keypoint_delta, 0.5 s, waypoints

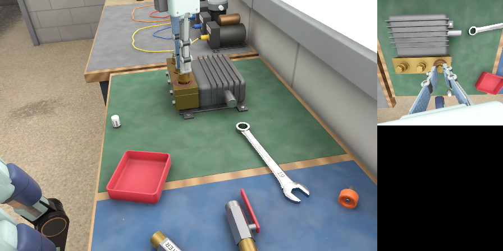R -30 294 676, 0 100 0, 38 0 -92, 19. Base. Camera 1275, -3 58 81, 100 6 0

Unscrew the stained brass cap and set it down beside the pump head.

R500497500505499482494499518 B500500500
